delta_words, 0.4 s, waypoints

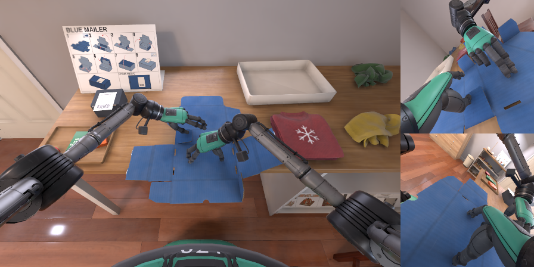R 20 571 326, -3 100 1, -100 -3 -2, 96, tips 15 -13 122, 24 106 124, 6 106 125, -10 40 66, -21 39 60. L -55 559 446, 32 95 4, -94 32 -7, 62, tips 15 -48 120, 24 -123 116, 4 -127 121, -10 -40 66, -21 -39 60. Base. Head 0 49. Camera 586, 0 79 62, 100 0 0

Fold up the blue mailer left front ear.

R right 1 down 17 near 1 tipnear 1 cw 1 tipright 1t501505501i500500500m498505501r500500500l500500500 L left 34 up 68 near 13 cw 3 tipright 4 open 2t509503501i500500500m500501500r500500500l500500500 B500500500 E500499
